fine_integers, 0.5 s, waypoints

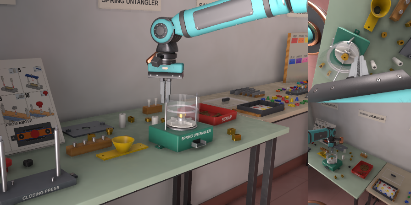R 589 161 143, 0 0 -100, 81 59 -1, 4. Camera -207 982 396, 70 -68 -23, -69 -72 2
58922,16117,14298,-14207,-27986,67,382

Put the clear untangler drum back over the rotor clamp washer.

58923,16106,13003,-14204,-27979,97,0
